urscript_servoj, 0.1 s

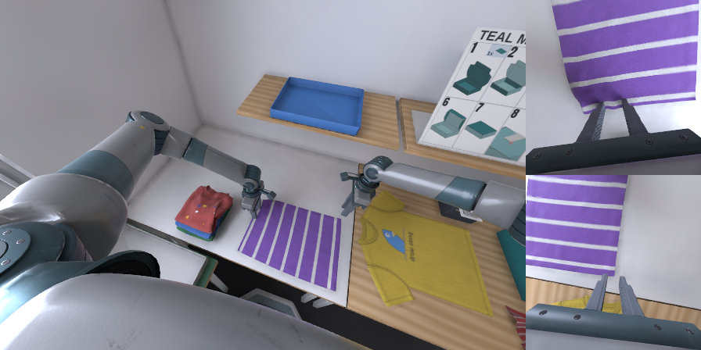R joints 71 33 -102 86 81 -65 -34, 597 -190 863, -8 7 -99, 100 -2 -8, 27. L joints 70 34 -118 99 63 -54 -13, 505 179 797, 0 -5 -100, -100 2 0, 40. Torso joints 881. Base. Head 18 52. Camera 128 23 1598, 58 19 -79, 31 -95 0
servoj([1.2353, 0.5828, -1.7887, 1.4983, 1.4112, -1.1412, -0.5861]) # right
rq_move(201) # right
servoj([1.2229, 0.5909, -2.0525, 1.7364, 1.1060, -0.9345, -0.2350]) # left
rq_move(175) # left
set_torso([0.881])
set_base([0.000, 0.000, 0.0000])
set_head([0.3151, 0.9093])

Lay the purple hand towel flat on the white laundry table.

servoj([1.2179, 0.5880, -2.0527, 1.7293, 1.1039, -0.9311, -0.2362]) # left
set_base([0.000, 0.000, -0.0004])
